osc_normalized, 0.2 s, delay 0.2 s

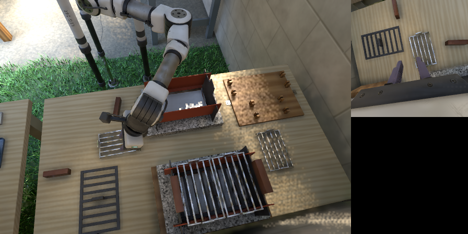R 787 40 159, -1 -43 -90, -100 2 0, 36. Base. Camera 1037 148 824, -42 11 -90, 19 98 3

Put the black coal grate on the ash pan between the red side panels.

[0.198, -0.198, -0.106, 0.059, 0.000, -0.004, 0.35, 0.000, 0.000, 0.000]
